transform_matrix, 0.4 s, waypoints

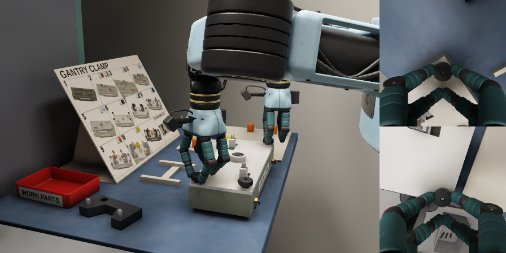R 313 -148 76, 0 0 -100, 26 -96 0, 19, tips 18 -18 130, 19 17 131, -19 5 127, -19 -5 127. L 416 134 76, 0 0 -100, 82 -57 0, 18, tips 20 17 130, 19 -17 131, -19 -5 127, -19 5 127. Base. Camera 199 834 370, 32 -91 -26, -94 -33 0
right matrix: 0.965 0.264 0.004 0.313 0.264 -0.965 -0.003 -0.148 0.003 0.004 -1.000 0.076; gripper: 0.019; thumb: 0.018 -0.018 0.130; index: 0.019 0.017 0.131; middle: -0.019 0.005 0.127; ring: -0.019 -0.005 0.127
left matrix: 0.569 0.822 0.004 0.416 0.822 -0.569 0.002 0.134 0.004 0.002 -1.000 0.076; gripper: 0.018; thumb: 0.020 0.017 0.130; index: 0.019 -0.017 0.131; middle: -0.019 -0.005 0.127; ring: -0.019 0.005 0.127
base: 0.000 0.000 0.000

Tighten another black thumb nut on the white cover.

right matrix: 0.797 -0.604 0.007 0.318 -0.604 -0.797 0.003 -0.135 0.004 -0.007 -1.000 0.076; gripper: 0.004; thumb: 0.019 0.009 0.116; index: 0.019 -0.023 0.104; middle: -0.019 -0.022 0.106; ring: -0.019 0.023 0.107
left matrix: 0.998 0.055 0.005 0.406 0.055 -0.998 -0.004 0.145 0.004 0.004 -1.000 0.076; gripper: 0.003; thumb: 0.018 -0.011 0.115; index: 0.020 0.025 0.103; middle: -0.019 0.022 0.107; ring: -0.019 -0.022 0.107
